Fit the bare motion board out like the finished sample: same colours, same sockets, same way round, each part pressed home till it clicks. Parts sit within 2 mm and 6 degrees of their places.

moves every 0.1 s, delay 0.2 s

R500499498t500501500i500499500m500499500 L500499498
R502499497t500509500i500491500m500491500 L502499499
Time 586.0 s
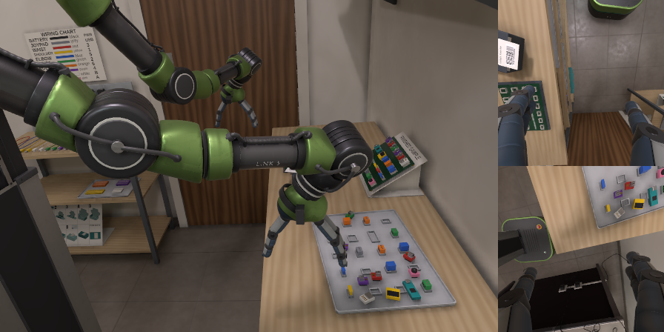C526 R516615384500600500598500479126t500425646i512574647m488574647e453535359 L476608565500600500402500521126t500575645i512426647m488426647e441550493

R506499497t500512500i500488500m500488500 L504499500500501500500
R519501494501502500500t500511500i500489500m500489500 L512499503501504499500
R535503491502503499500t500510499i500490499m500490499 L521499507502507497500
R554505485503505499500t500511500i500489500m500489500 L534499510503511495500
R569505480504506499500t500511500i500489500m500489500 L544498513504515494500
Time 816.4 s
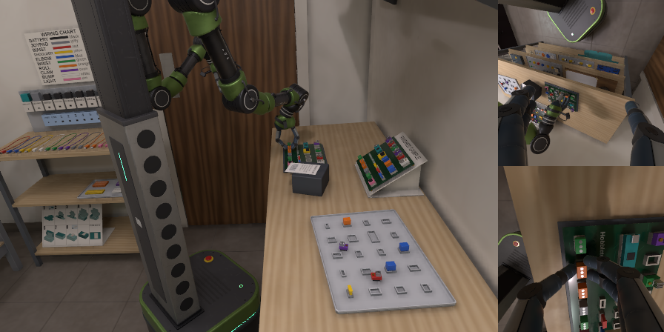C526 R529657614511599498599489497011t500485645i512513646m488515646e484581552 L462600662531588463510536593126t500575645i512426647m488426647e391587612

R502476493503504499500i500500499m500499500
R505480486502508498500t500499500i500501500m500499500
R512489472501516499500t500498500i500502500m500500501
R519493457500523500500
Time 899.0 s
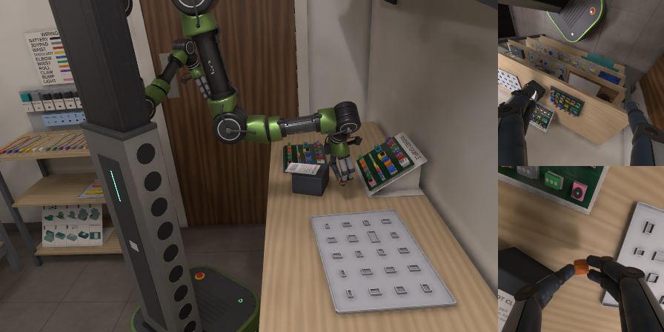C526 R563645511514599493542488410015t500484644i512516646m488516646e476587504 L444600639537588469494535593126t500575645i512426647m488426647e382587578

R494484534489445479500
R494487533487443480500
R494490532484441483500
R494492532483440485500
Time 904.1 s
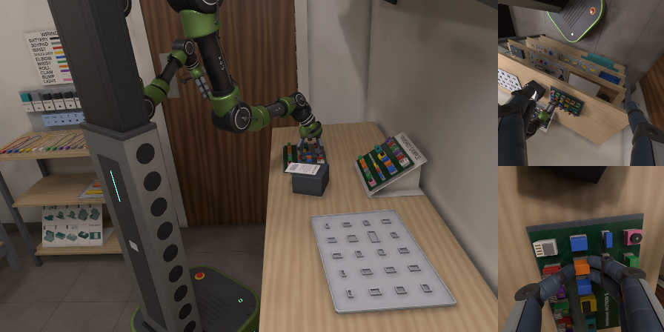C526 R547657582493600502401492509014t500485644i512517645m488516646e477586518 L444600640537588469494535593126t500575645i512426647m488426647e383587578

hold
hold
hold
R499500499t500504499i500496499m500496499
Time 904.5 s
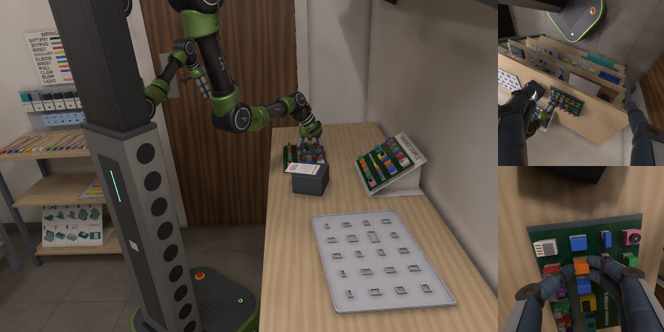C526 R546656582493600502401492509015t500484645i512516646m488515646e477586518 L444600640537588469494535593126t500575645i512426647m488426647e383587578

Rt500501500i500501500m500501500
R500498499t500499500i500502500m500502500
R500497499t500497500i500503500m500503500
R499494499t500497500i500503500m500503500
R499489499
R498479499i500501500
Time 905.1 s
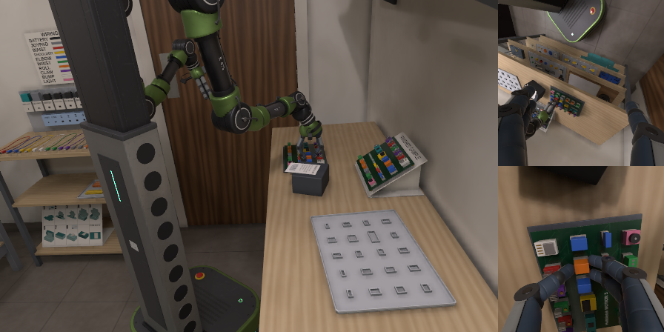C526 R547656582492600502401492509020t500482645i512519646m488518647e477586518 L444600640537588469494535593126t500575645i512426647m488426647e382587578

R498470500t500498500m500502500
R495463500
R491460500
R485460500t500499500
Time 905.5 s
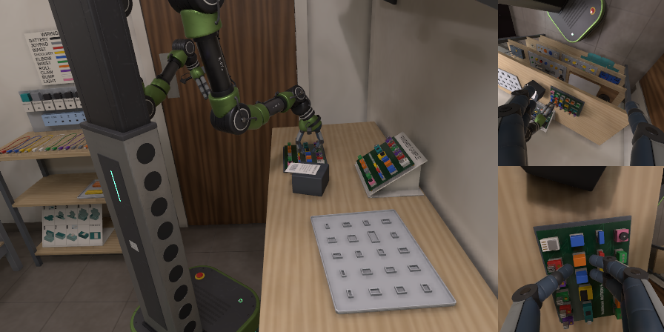C526 R546648582493600502401493509024t500480645i512520646m488520647e476586517 L444600640537588469494535593126t500575645i512426647m488426647e382587578

R478460501
R469461501i500501500
R463463502
R466471501
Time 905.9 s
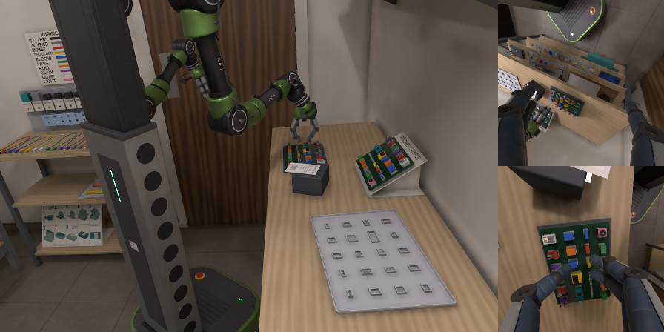C526 R541635582493600502401493509025t500478645i512520646m488521647e474586515 L444600640537588469494535593126t500575645i512426647m488426647e382587578

R474480501
R485489500
hold
hold
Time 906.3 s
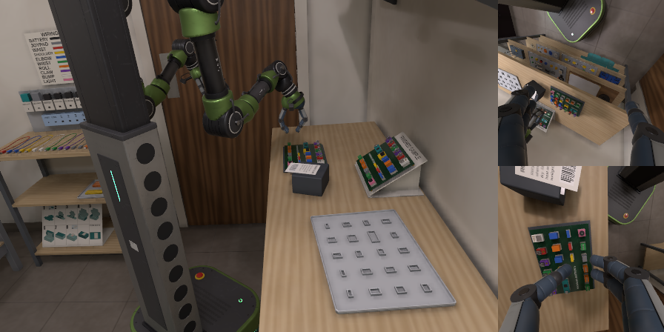C526 R530625583493600502401493509026t500478645i512521646m488521647e471587513 L444600640537588469494535593126t500575645i512426647m488426647e382587578

hold
hold
hold
hold
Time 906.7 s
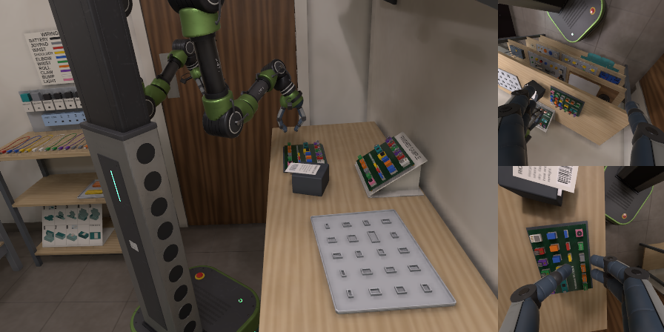C526 R529624583493600502401492509026t500478645i512521646m488521647e470587513 L444600640537588469494535593126t500575645i512426647m488426647e382587578

hold
hold
hold
hold
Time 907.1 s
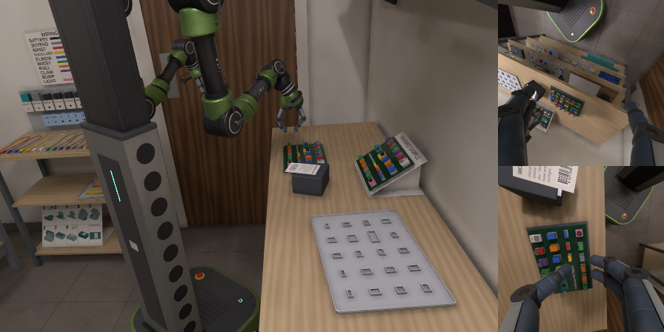C526 R529624583493600502401492509026t500478645i512521646m488521647e470587513 L444600640537588469494535593126t500575645i512426647m488426647e382587578

hold
hold
hold
hold
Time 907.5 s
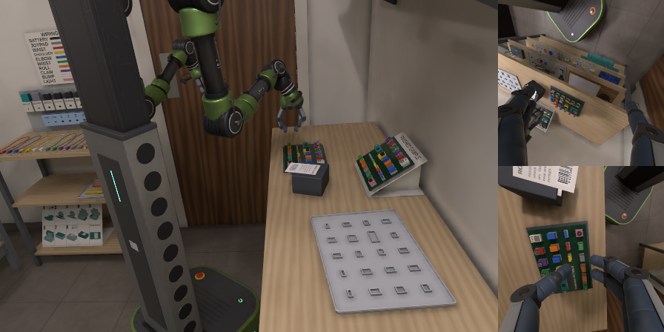C526 R529624583493600502401492509026t500478645i512521646m488521647e470587513 L444600640537588469494535593126t500575645i512426647m488426647e382587578

done
